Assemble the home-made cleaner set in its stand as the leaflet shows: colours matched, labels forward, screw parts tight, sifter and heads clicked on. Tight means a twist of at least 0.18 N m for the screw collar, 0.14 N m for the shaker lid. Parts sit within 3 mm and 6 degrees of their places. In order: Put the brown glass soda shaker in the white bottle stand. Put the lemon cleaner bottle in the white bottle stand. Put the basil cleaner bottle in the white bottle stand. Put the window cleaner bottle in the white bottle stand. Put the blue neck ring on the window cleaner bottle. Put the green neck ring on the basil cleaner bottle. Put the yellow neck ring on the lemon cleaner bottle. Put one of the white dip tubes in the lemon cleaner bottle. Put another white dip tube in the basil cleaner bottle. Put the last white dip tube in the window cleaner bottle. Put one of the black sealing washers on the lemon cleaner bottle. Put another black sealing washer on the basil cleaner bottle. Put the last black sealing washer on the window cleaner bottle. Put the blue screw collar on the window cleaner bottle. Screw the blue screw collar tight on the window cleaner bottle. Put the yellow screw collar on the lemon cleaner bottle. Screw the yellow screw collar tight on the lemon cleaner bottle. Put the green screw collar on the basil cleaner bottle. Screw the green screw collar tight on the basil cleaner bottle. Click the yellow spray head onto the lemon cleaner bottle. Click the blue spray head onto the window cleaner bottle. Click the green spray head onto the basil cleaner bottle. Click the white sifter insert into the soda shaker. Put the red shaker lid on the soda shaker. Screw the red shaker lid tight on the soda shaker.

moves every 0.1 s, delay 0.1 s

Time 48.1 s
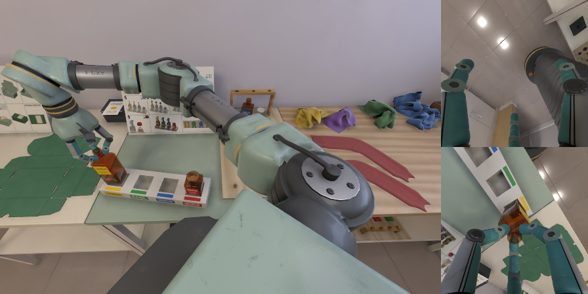C547 R409602336500600500407500463019t500482646i516508645m485507646e478554350 L382581188500600500513500599142t500582647i571459647m429459647e402547126 E448547

hold
R501499500501501500500
R501501501501503500500
R502504502500505500500
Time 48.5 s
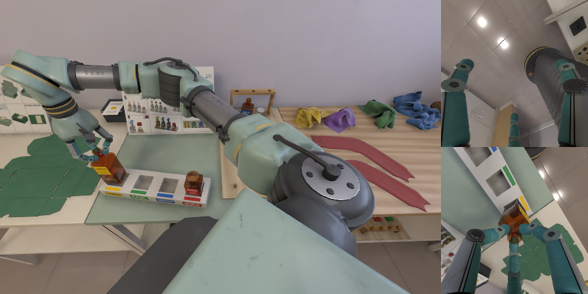C547 R409602336500600500407500464019t500482646i516508645m485507646e477554349 L382581188500600500513500599142t500582647i571459647m429459647e402547126 E448547

R502505502500506500500
R502506502500505500500
R502506501
R502506500
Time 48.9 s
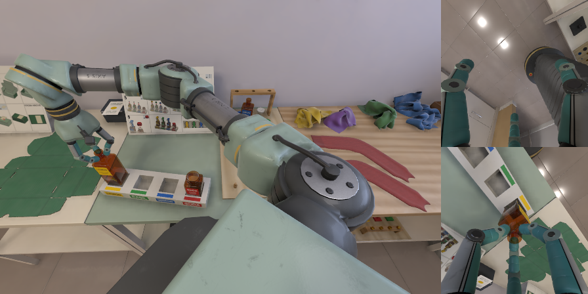C547 R409605337500600500405500469019t500482646i516508645m485507646e478556350 L382581188500600500513500599142t500582647i571459647m429459647e402547126 E448547

R502506500
R502505500
R502505500
R502506500t501516492i482490490
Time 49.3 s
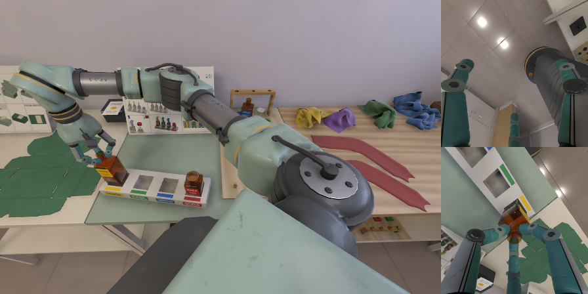C547 R409607337500600500405501470019t500482646i516508645m485507646e478558350 L382581188500600500513500599142t500582647i571459647m429459647e402547126 E448547

R501506500
R501506500
R501506500
R502506500
